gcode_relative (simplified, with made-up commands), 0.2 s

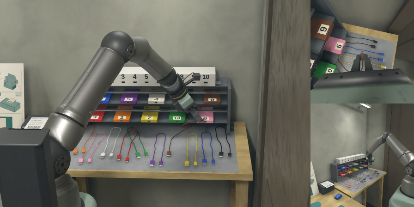R 634 -387 141, 18 -51 -84, -94 -34 1, 11. Camera -1126 -412 978, 91 9 -40, 9 -100 -3

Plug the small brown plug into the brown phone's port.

G91 G1 X15.5 Y-15.2 Z4.1 A0.1 B0.0 C20.6 S0.3
